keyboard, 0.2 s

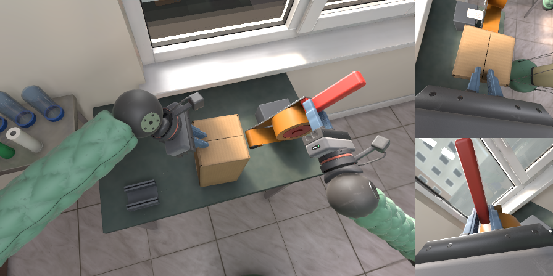R 260 462 287, -19 0 98, 85 50 17, 22. L 2 546 236, 56 82 11, 19 0 -98, 16. Base. Camera 805, 3 91 40, 100 -3 0

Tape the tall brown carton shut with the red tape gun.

R> a10 s3 k1 j1 x22
